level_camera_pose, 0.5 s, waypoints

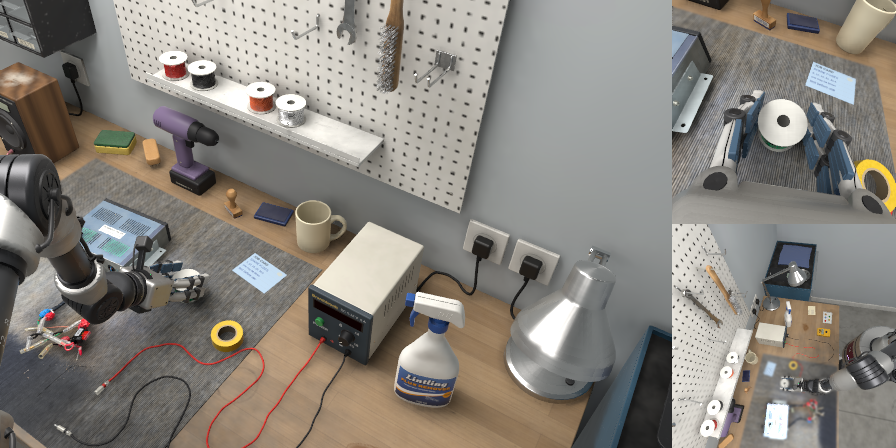R -284 947 819, 39 62 69, 87 0 -49, 57. Camera 998, 2 69 72, 100 -3 0
R429737455539562569587500451057

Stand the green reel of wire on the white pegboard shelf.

R445693459544561566583500445048
